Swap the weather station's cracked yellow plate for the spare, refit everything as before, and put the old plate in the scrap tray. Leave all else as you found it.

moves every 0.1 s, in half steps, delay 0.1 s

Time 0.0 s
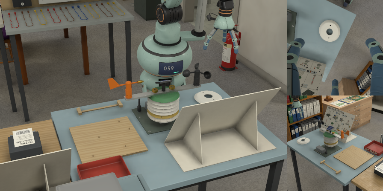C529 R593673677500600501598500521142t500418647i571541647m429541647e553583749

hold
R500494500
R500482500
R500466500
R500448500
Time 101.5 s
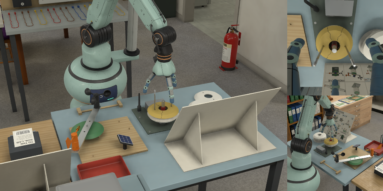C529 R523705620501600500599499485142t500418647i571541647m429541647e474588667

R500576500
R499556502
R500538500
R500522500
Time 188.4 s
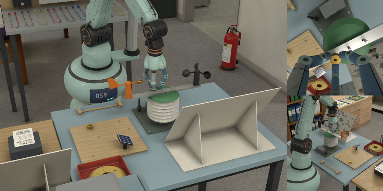C529 R513694616500600500578500438020t500482646i517508646m485509646e466583671

R501508502
R500506500
R500506500
R500504500
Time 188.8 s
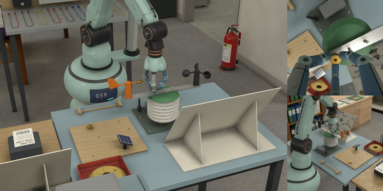C529 R513696616500600500578500438020t500482646i517508646m485509646e467584670

Ri489495495m508495496
hold
hold
Rt500503499i494497498m505498498
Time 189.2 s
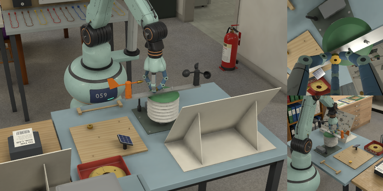C529 R513696616500600500578500438020t500482646i516509646m485509646e467584670

R500500500t500499500i500499500m501500500
Rt500498500i502501500m498501500
Rt500496500i504502500m497502500
Rt500495500i505503500m495503500
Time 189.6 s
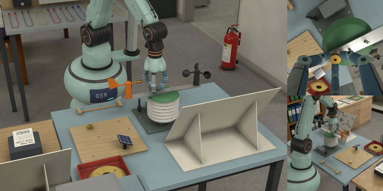C529 R513696616500600500578500438024t500480646i518509647m483510646e467584670

Rt500495500i504503500m495503500
hold
hold
R500492500
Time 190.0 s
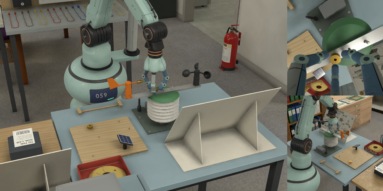C529 R513696616500600500578500438034t500475646i522512647m478513646e467584670

R500478500
R497460505500492500500
R492440517500476500500
R473438537500460500500
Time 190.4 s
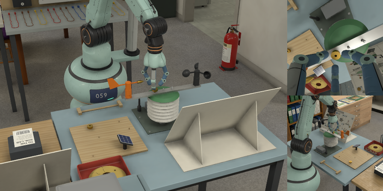C529 R513690617500600500581500442035t500475646i522512647m478513646e465582672

R442452560500448500500
R412480564500444500500
R393514549501450502500
R386540524501458502500
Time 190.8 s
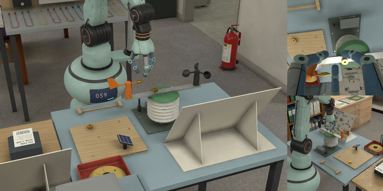C529 R498682628501600500597499477035t500475646i522512647m478513646e453576686

R385556499501464502500
R388566480501470502500
R393574466499474502500
R396578457499476504500
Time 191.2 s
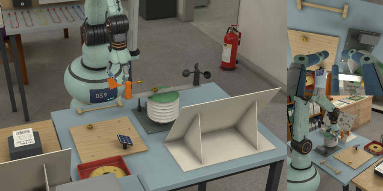C529 R474694627502600500600498503035t500475646i522512647m478513646e449575690

R402580449499478504500
R409584443499478502500
R417586440499480502500
R428586444499482502500
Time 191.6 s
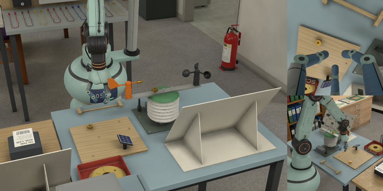C529 R454712616501600501598499520035t500475646i522512647m478513646e451580672

R443586452499484502500
R462572467497488503500
R481554485497492503500
R495532495
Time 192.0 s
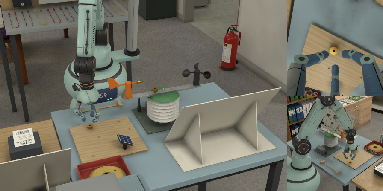C529 R443728607501600500595499531035t500475646i522512647m478513646e447590652

hold
hold
hold
R500514500
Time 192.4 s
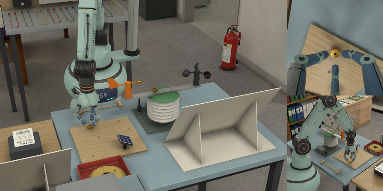C529 R443731607500600500595500532035t500475646i522512647m478513646e447592649

R500526500
R500528500
R499526502
R499516502
